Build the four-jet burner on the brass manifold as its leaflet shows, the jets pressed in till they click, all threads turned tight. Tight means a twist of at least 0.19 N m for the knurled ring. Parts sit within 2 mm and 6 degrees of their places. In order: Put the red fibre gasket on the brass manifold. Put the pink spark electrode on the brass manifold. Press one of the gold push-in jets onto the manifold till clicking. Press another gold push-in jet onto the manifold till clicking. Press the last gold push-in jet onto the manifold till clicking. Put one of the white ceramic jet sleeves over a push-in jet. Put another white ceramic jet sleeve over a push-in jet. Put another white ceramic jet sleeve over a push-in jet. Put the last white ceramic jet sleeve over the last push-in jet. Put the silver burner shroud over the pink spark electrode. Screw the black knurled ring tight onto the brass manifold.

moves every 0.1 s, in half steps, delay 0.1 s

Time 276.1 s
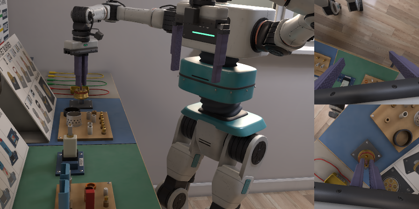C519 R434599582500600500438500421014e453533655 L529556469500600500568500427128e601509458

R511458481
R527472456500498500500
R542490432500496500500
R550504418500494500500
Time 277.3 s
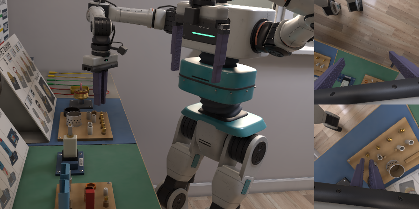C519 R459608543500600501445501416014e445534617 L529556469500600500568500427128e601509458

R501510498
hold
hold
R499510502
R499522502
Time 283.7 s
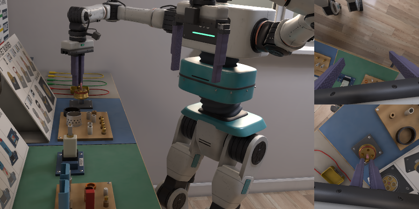C519 R430602585500600500445500416014e454533656 L529556469500600500568500427128e601509458

R500468500
R504456493
R510464483
R523480462
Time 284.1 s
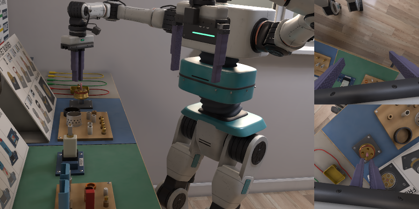C519 R431595584500600500445500416014e453532655 L529556469500600500568500427128e601509458

R539494437
R550504418e474486435
R552510410
R552514410
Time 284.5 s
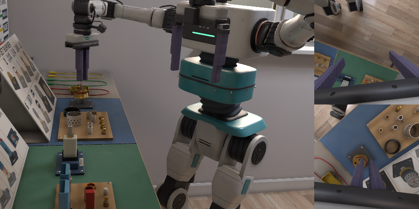C519 R440594569500600501445500416014e448529641 L529556469500600500568500427128e600509458

R553516413
R553520413
R551522412
R550528414
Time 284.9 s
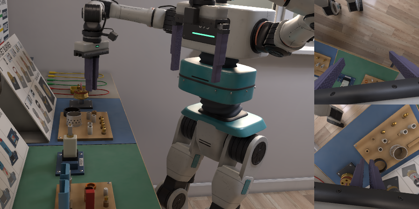C519 R452598549500600501445501416014e445530621 L529556469500600500568500427128e600509458

R548536417e503508415
R542542432
R527546456
R515536476
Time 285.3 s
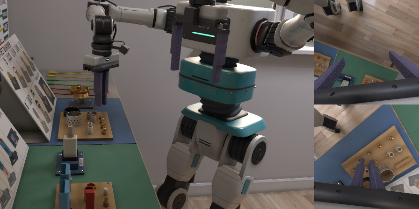C519 R462606533500600501445501416014e446533605 L529556469500600500568500427128e600509458

R505516491
hold
hold
hold
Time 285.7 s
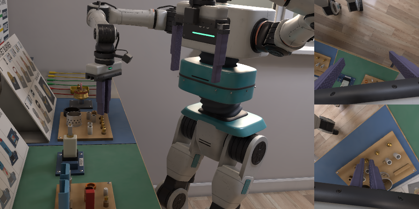C519 R463610531500600500445500416014e446534604 L529556469500600500568500427128e600509458

R500510500
R500522500
R500524500
R500518500
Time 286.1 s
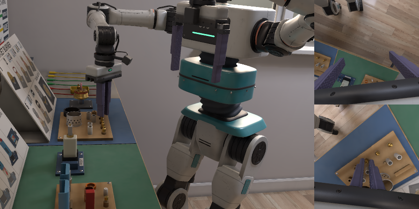C519 R463613531500600500445500416014e446536604 L529556469500600500568500427128e600509458

hold
R500502500
R500500500
hold
R500500500500500500486
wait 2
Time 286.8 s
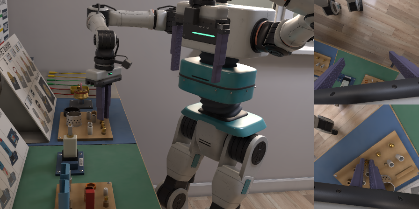C519 R463614531500600500445500416014e446536604 L529556469500600500568500427128e600509458

hold
hold
hold
R500498500
R500480500
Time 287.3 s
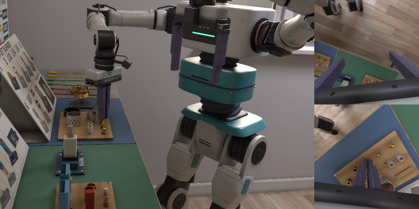C519 R463614531500600500445500416006e446536604 L529556469500600500568500427128e600509458

R498458503
R490446520
R480446540
R470454561
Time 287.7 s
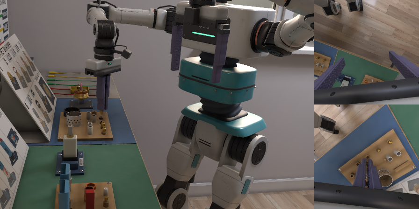C519 R461604536500600500445499416006e445532609 L529556469500600500568500427128e601509458

R462464578
R457474586
R456482588e507492589
R456488588e513492590
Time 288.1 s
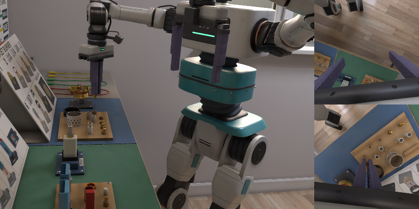C519 R452597554500600499445499416006e445530629 L529556469500600500568500427128e601509458

R455492590
R455500590
R458506584
R468514567
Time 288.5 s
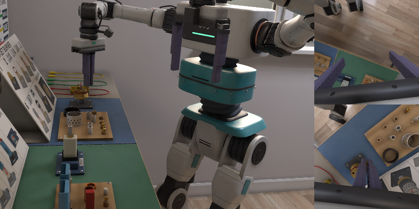C519 R441597573500600500445500416006e450531648 L529556469500600500568500427128e600509458

R476518546
R488512523
R496504507
hold
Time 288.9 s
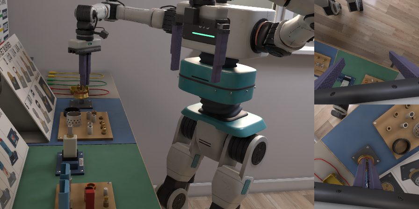C519 R438600580500600500445500416006e452533654 L529556469500600500568500427128e600509458

hold
R500504500
R500508500
R500508500
R500506500
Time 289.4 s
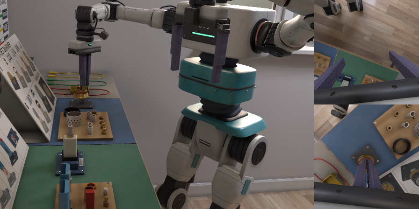C519 R438601580500600500445500416006e452533654 L529556469500600500568500427128e600509458

R500504500
hold
hold
hold
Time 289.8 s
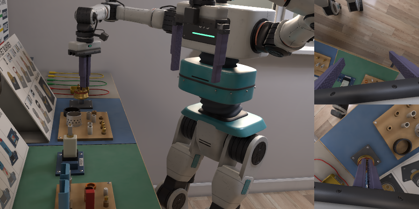C519 R438601580500600500445500416006e452533654 L529556469500600500568500427128e600509458

R500508500
R500516500
R500520500
R500524500
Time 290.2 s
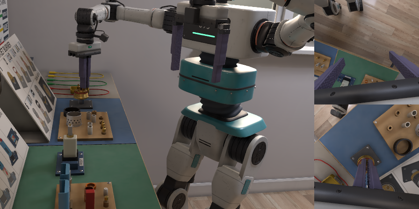C519 R438602580499600500445500416006e452533654 L529556469500600500568500427128e600509458

R500524500
R500522500
R500516500
R500508500
R500502500
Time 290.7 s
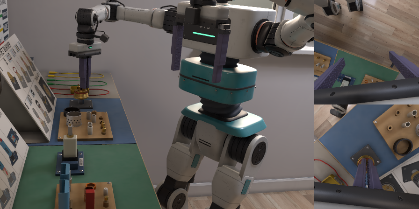C519 R438602580499600500445500416006e452534653 L529556469500600500568500427128e600509458

R500496500
hold
hold
hold
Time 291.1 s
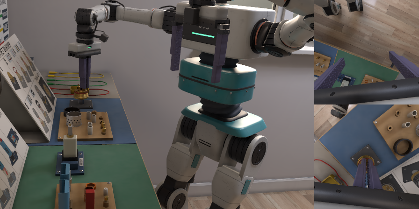C519 R438602580500600500445500416006e452534654 L529556469500600500568500427128e600509458

hold
R500496500500500500510
R500496500500500500508
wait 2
R500490500
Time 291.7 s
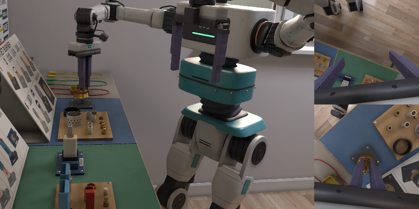C519 R438602580500600500445500416014e452533654 L529556469500600500568500427128e600509458

R500472500
R505468489500508500500
R514480466500522500500
R525492443500536500500e479488450
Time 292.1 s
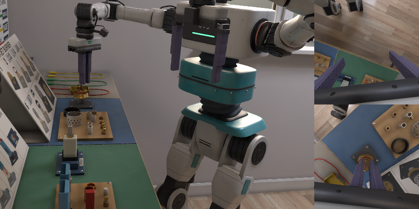C519 R439597578500600500441500419014e451532651 L529556469500600500568500427128e600509458

R534500422500548500500e475484433
R538506411500556500500e475486414
R537508408500560500500
R537510408500562500500
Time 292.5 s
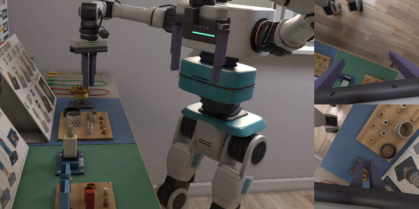C519 R447597560500600501415500447014e446529632 L529556469500600500568500427128e600509458

R537512408498564499500
R539516409497566501500
R539520409499564502500
R538524411499562502500
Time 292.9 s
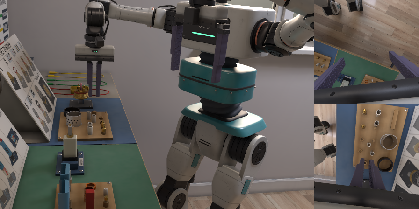C519 R456600540500600501400500494014e445530611 L529556469500600500568500427128e600509458

R535528411497558501500e515504413
R530534427497552501500
R520536449497546501500
R509530473498534499500
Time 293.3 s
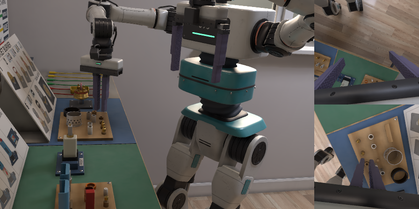C519 R463607522500600501407500536014e449532594 L529556469500600500568500427128e600509458

R504514490
hold
R500498500499500502500
hold
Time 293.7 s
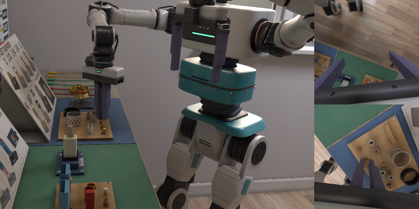C519 R464610520500600500411500546014e449533593 L529556469500600500568500427128e600509458

R500500500
R500506500
R502516501
R501522503
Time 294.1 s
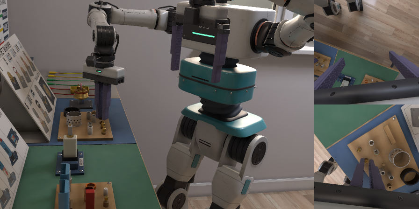C519 R464611520500600500411500546014e449534593 L529556469500600500568500427128e600509458

R499522502
R500514500
R501506498
hold
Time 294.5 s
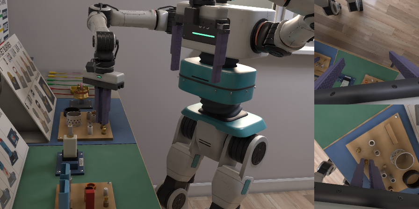C519 R464614520500600500411500546014e449535593 L529556469500600500568500427128e600509458

hold
hold
R500500500500500500486
hold
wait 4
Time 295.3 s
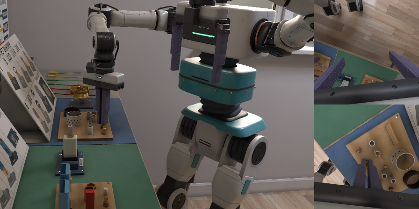C519 R464614520500600500411500546006e450535593 L529556469500600500568500427128e600509458

R499488502
R499466502
R493452512
R482452533500502500500
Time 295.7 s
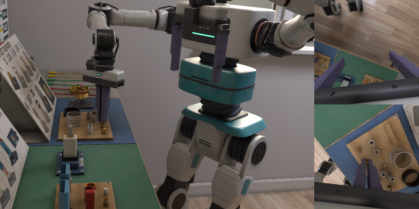C519 R464610521500600500411500546006e449532595 L529556469500600500568500427128e600509458

R469458558500504500500
R457466579501504498500
R451474587501504498500
R451478592501504498500
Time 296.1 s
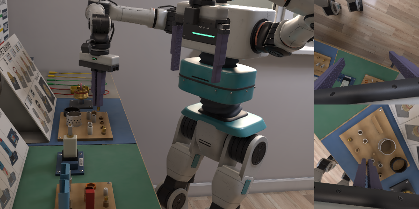C519 R456601535500600499412500548006e445529612 L529556469500600500568500427128e600509458

R450482594502504501500
R450488594502506501500e506494590
R450490594503506499500
R448490593503504499500
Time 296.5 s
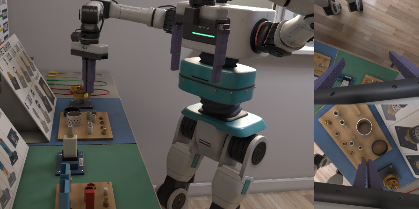C519 R444597555500600499414500552006e446529634 L529556469500600500568500427128e600509458

R449494591500504500500
R453498588500504500500
R465506570502504501500
R480520537
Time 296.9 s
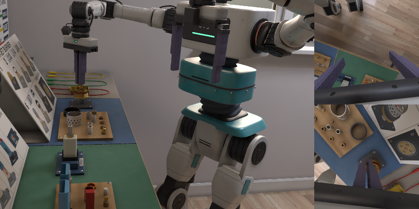C519 R434596575500600499416501554006e451531650 L529556469500600500568500427128e600509458

R492522514
hold
R499502502
hold
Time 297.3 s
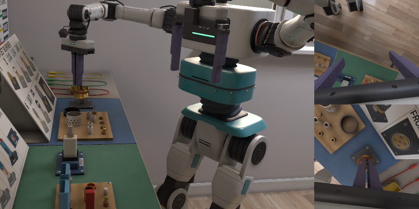C519 R432600578500600500416500555006e451532651 L529556469500600500568500427128e600509458

hold
R501504498
R501508498
R500508500
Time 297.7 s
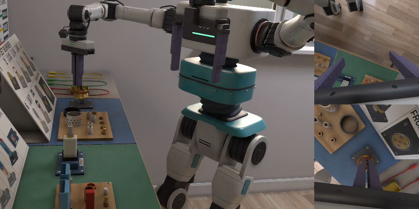C519 R432600578500600500416500555006e451532651 L529556469500600500568500427128e600509458

R500506500
R500504500
hold
hold
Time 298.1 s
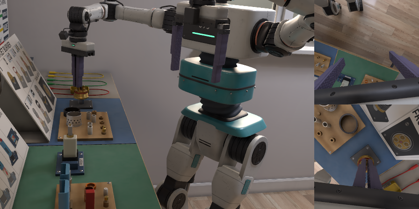C519 R432601578500600500416500555006e451532651 L529556469500600500568500427128e600509458

hold
R500508500
R500516500
R500520500
R499524502
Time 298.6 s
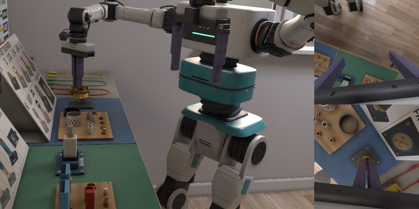C519 R432602578499600500416500555006e451533651 L529556469500600500568500427128e600509458

R499524502
R499522502
R499516502
R499508502
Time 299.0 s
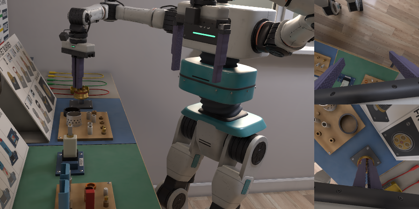C519 R432602578499600500416500555006e451533651 L529556469500600500568500427128e600509458

R499502502
R499496502
hold
hold
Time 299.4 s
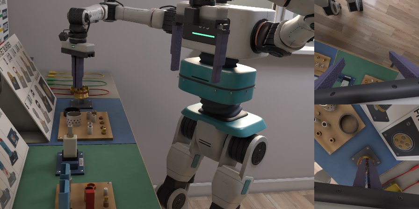C519 R432602578500600500416500555006e451533651 L529556469500600500568500427128e600509458

hold
R499496502500500500510
R499496502500500500508
hold
hold
